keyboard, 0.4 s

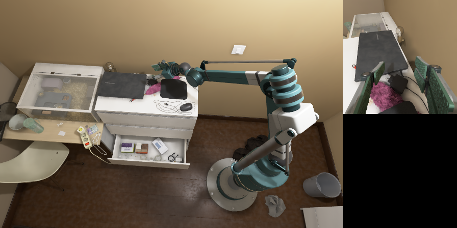R -124 1301 976, -76 57 32, 39 0 92, 85. Camera 2437, 1 90 43, 100 -1 0

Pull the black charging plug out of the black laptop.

> a5 f13 w11 k4 l10 x18
